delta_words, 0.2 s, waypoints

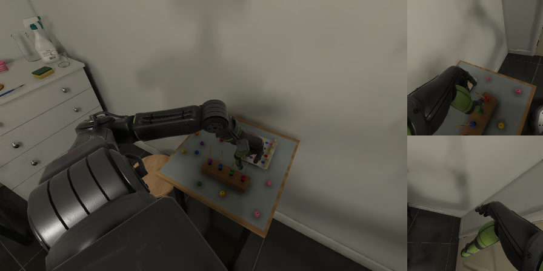R 512 241 -13, 0 100 0, 78 0 62, 96, tips 15 -12 123, 21 106 124, 4 106 125, -13 107 122, -28 104 102. L 139 498 366, 6 99 -14, -91 0 -41, 24, tips 15 -19 124, 16 -74 125, 7 -43 70, -10 -41 62, -22 -40 55. Base. Head 51 46. Camera 636, 0 72 70, 100 0 0

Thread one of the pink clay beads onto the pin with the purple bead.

R right 0 tipaway 0 L right 5 up 9 near 22 ccw 1 open 1t500501500i499499500m499499503r500500502l500500501 B500500500 E499500
